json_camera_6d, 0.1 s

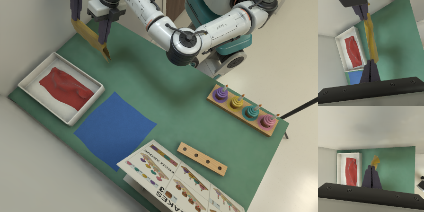R -347 -372 816, -36 49 79, 64 -49 59, 2. L -223 -262 776, -36 49 79, 64 -49 59, 2. Base. Camera 1590, 0 -37 -93
{"right": {"position": [-0.347, -0.372, 0.816], "rotation": [-0.682, -0.718, 0.141, 0.639, -0.491, 0.592], "gripper": 0.002}, "left": {"position": [-0.223, -0.262, 0.776], "rotation": [-0.679, -0.720, 0.145, 0.643, -0.487, 0.592], "gripper": 0.002}, "base": [0.000, 0.000, 0.000]}

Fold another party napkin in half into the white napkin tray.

{"right": {"position": [-0.347, -0.372, 0.816], "rotation": [-0.682, -0.718, 0.141, 0.639, -0.491, 0.592], "gripper": 0.005}, "left": {"position": [-0.223, -0.262, 0.776], "rotation": [-0.679, -0.720, 0.146, 0.643, -0.487, 0.592], "gripper": 0.005}, "base": [0.003, 0.000, 0.015]}
